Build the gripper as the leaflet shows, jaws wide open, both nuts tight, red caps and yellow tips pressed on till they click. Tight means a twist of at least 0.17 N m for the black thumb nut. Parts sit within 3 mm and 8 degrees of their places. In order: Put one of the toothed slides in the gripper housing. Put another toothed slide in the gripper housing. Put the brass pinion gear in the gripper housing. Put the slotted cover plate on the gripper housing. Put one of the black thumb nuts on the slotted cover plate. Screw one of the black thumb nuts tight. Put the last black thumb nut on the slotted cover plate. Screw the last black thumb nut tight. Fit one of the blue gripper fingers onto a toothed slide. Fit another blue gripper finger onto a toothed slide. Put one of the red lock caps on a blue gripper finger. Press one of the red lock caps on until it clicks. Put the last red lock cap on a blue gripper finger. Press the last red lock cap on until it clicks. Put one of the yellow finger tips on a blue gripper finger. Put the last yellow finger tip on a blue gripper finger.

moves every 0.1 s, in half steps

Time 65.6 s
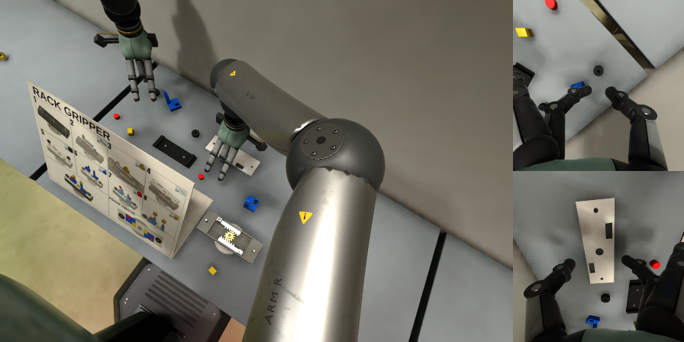C568 R499667333500600500447500415071t500455645i523603629m500543647r477603629e523556272 L433654385500600500492500600020t500520645i523398629m500482647r477398629e385548337

R498516494t500505500m500495500e494526502
R498524494e492534503
R500528493t500505500m500495500e491534502
R501526494500498500500t500505500m500495500
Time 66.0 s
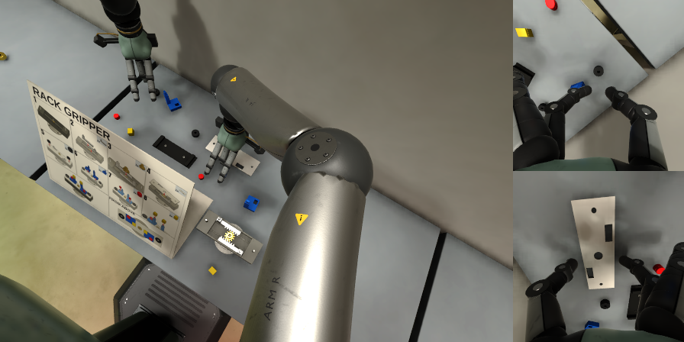C568 R499672332500600500447500415062t500459645i523603629m500538647r477603629e522561271 L433654385500600500492500600020t500520645i523398629m500482647r477398629e385548337

R500520497t500505500m500495500
R499512496500500500500t500505500m500495500
R499506496t500505500m500495500
Rt500505500m500495500
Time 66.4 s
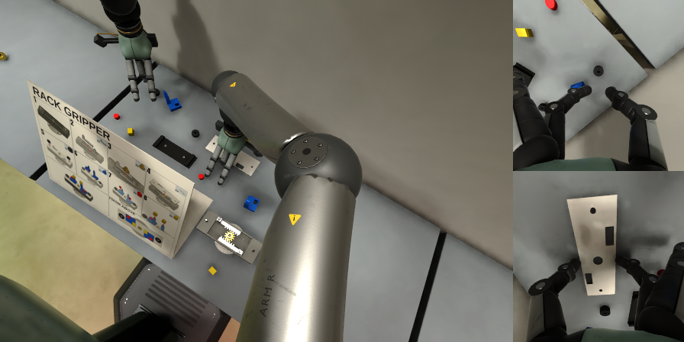C568 R499675332500600500447500415051t500464645i523603629m500533647r477603629e521564272 L433654385500600500492500600020t500520645i523398629m500482647r477398629e385548337

Rt500501500m500499500 L502496496
Rt500505499i500498502m500491498r500498502
R502500496i500497503r500497503
Rt500506499m500491498
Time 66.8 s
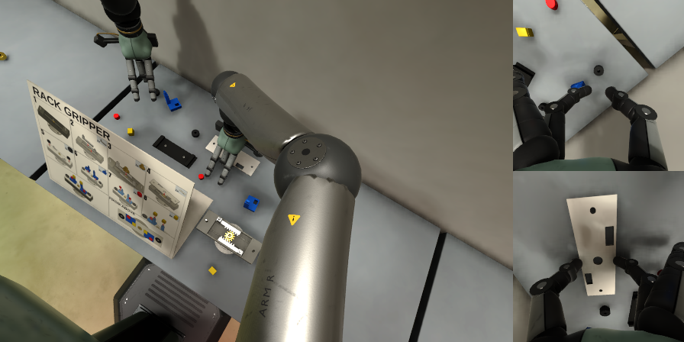C568 R499675332500600500448500415044t500467644i523602630m500529646r477602630e521564272 L433654385500600500492500600020t500520645i523398629m500482647r477398629e385548337

Rt500506499i500497502m500492499r500497502
Rt500506499i500498502m500491498r500498502
Ri500498502m500490498r500498502
Rt500504500i500496503m500490498r500496503
